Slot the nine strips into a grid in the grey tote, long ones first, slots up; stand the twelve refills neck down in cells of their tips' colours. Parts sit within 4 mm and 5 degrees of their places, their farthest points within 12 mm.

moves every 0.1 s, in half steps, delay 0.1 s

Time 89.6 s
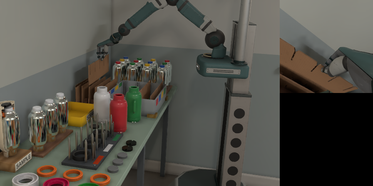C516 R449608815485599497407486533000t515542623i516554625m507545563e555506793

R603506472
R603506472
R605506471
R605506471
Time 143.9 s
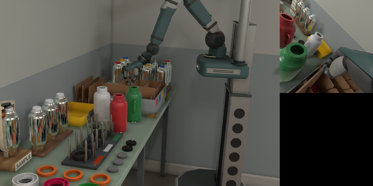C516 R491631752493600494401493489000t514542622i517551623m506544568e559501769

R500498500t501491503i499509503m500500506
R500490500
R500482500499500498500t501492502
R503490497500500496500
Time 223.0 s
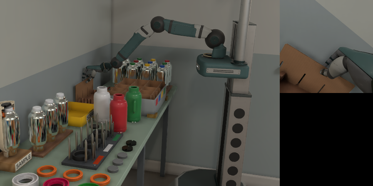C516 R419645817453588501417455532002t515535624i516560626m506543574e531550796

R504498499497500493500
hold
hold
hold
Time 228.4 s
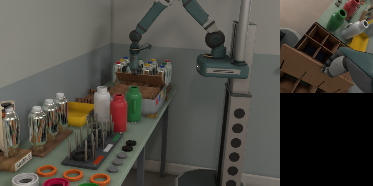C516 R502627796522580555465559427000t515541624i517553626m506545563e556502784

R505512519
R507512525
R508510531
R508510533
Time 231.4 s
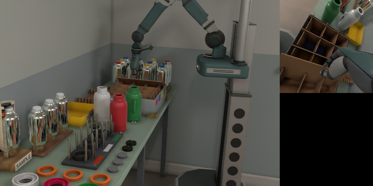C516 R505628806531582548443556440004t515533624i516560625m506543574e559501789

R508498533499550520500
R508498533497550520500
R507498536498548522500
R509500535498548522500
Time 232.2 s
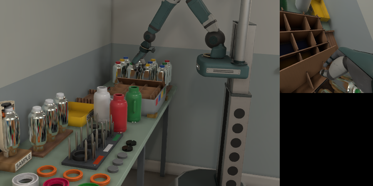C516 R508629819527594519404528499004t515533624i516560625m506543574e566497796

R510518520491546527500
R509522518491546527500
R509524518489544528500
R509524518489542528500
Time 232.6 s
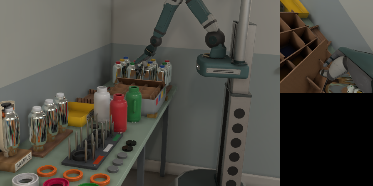C516 R509634823511599504405509531004t515533624i516560625m506543574e566499799

R508526516488540526500
R509534514489534523500
R505542509494522517500
R503550503
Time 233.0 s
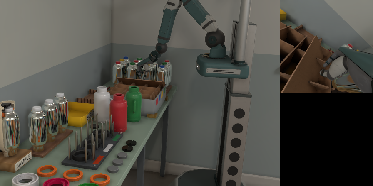C516 R510641825494600496415497553004t515533624i516560625m506543574e560505804

R499546496499502503500
R496534489498500501500
R496522484498498501500
R497516482498498501500
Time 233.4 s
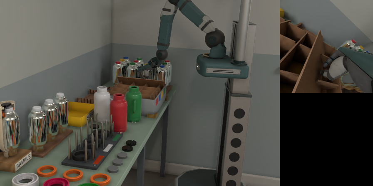C516 R509649823492600494416497554004t515533624i516560625m506543574e554511806

R496512482
R496508484498500501500t500500501
R497506486498500501500
R498504490
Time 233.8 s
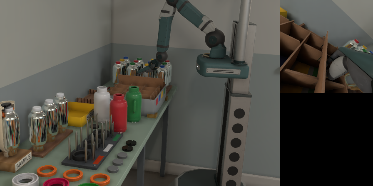C516 R509651820492599493415497553003t514534624i516560625m506543574e552513805

R499500496
R501496502
R503482507t502500500
R502462512t501500500
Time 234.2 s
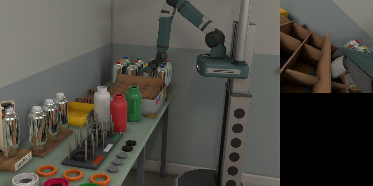C516 R509649820492599493415497553004t515533625i516560625m506543574e553511805

R502440512502502499500
R504418509
R502414499501502502500
R499424485497502503500
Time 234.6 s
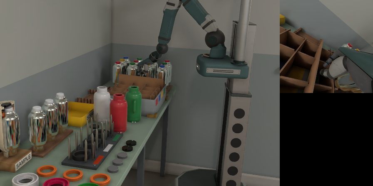C516 R509633821491599493416496554003t516533625i516560625m506543574e565499800

R493448475495500504500
R491474471495500504500
R493492477
R496500489498500501500
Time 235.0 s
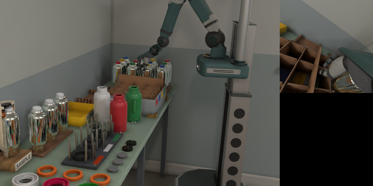C516 R508626816489599490416496555003t516533625i516560625m506543574e571494795

hold
hold
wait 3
R490500502
R475502503498500501500
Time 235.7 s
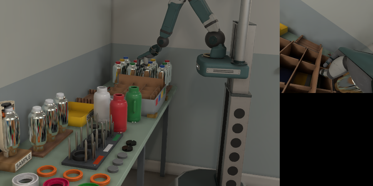C516 R507626816489599490416496555003t516533625i516560625m506543574e570495795

R460504507
R448504509498500501500
R443504508496500501500
R443506507
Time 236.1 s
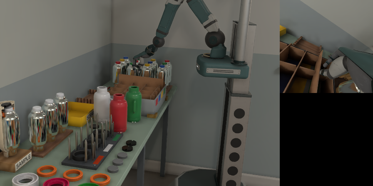C516 R498627817488599489416496555003t516533625i516560625m506543574e565498796

R459512505499500503500
R478518504
R493520503
R498518501
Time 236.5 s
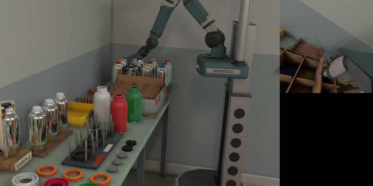C516 R490630818487598488416496555003t516533625i516560625m506543574e560502798

R501512504
R502510506
hold
Rt499499499
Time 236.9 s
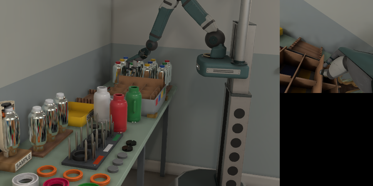C516 R490633819487598488417496555003t516534625i516560625m506543574e559503799

hold
hold
hold
R501500502
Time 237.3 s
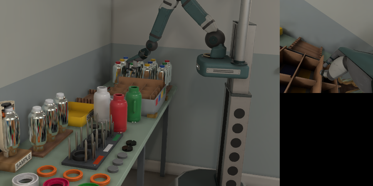C516 R490633819487598488417496555004t515533624i516560625m506543574e559503799

R501504502
R501508502
R501510502502500499500
R501510502
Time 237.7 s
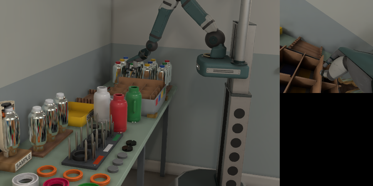C516 R490634819487598488417496555004t515533624i516560625m506543574e558504799

R501510502
R501510502
R500510500500500500500
R500510500
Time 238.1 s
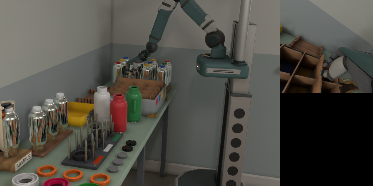C516 R491636820487599488416496555004t515533624i516560625m506543574e557506800

R500512500
R500512500
R500510500
R500510500
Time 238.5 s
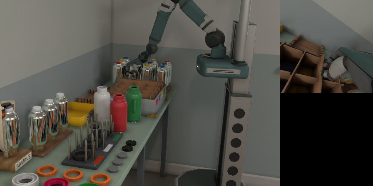C516 R491639819487599488416496555004t515533624i516560625m506543574e555508800

R500510500
R500510500
R500512500
R500512500
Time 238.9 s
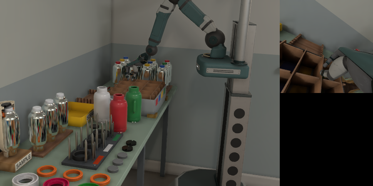C516 R491641819487599488416496555004t515533624i516560625m506543574e553509801

R500510500
R500510500t500500501
R502514499
R500518500
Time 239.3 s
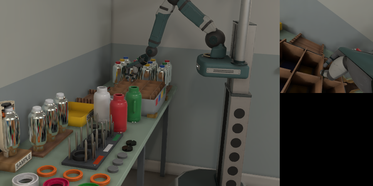C516 R491642819487598488416495555003t515534624i516560625m506543574e553510801

R498502501
hold
hold
hold
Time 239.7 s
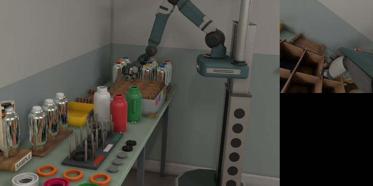C516 R490642820488599488416496555003t515534624i516560625m506543574e553510801

hold
hold
R502488499t500492501i499505500
R502472499t500481500i499514500
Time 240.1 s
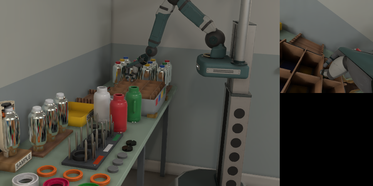C516 R490641820488599488416496555005t515532625i516561625m506543574e554509801

R500450500t500485500
R500432504501498497500t500492499
R493422520506492493500t500499499
R485422533512488491500t500501500
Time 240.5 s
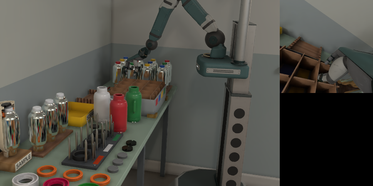C516 R490627821490599490415496553025t515519624i515574625m507543574e562501798

R479434542513484489500
R481450541513484489500
R486464531510488492500
R493476520507492495500
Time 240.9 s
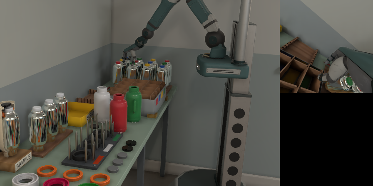C516 R486616830498600499410498543025t515519625i515574625m507543574e568497798

R498488511
hold
hold
hold
R500500500t500499500i500502501m500500501
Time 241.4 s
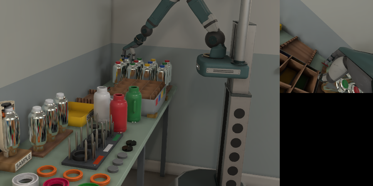C516 R486614831499600500409499542025t515519625i515574625m507543574e568496798

Rt500493501i501509502m499501511
Rt500482501i504518501m498512532
Rt500474499i507525499m498539546
Rt500476497i506518498m501558536
Ri505512497m502544516
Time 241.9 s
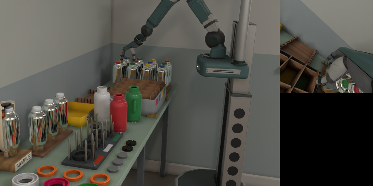C516 R486614831499600500409499542070t515498625i520599626m504567618e568496798

Rm502527502
hold
hold
Rm500502500
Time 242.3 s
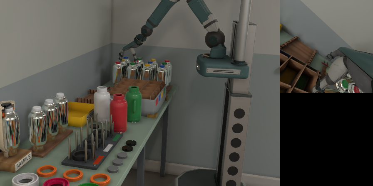C516 R486614831499600500409499542096t515488623i523601626m506605625e568496798

hold
hold
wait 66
R498488505t500518502i500490500m500488500
R494476513500502500500
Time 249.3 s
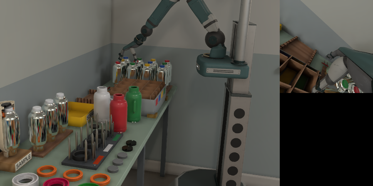C516 R486613832499600500409499542095t515492624i523600626m506603625e569496798

R487476535500504500500t500515501i500491500m500489500
R478482560500508500500t500511500i501491499m500488500
R469492582500512500500t500505500i501490500m500488500
R466498596500512500500t500506500i500491500m500489500
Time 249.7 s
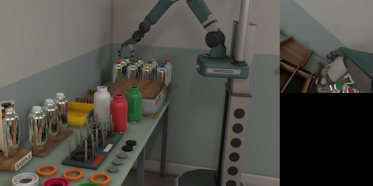C516 R481609843499600500412499547061t515510625i524585625m506586625e567498802

R463500599500512500500i500495500m500495500
R463500599500512500500t500504500i500499500
R466506598501510502500t501516498i499493499m500493498
R469514593503510501500t501504499i500497499m500497499
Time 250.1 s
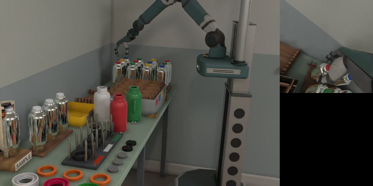C516 R473610865500600500416499555048t515517624i524580625m506580625e560508812

R473528576501508502500t500496500i500501500m500501500
R479542559501506502500
R488540537
R495530521
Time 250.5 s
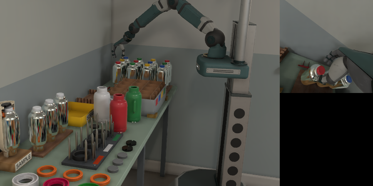C516 R468617878499600500419499559052t515514624i524580625m506580625e555519819

R499516509
R499506503500500500500
R500500500
hold
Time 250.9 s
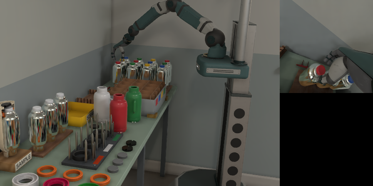C516 R468619879499600501419499559052t515513624i524580625m506580625e554521820

hold
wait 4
R500510500t500505500i500495500m500495500
R498518501
R498522501501500502500t500505500i500495500
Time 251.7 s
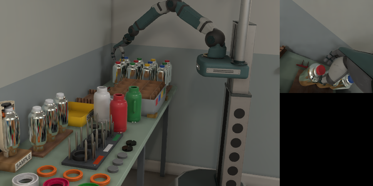C516 R468621879499600501419499559048t515515624i524578625m506578625e554522821

R499520503t500504500i500495500m500496500
R501512502t500504500i500495500m500496500
Rt500504500i500495500m500496500
Rt500504500i500495500m500496500
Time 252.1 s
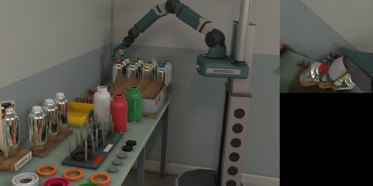C516 R467624879499600501419498559037t515520624i524572625m506573625e553523821

Rt500504500i500495500m500496500
Rt500505500i500495500m500496500
Rt500500499i500499500m500496500
Rt500504499i500498499m500499500
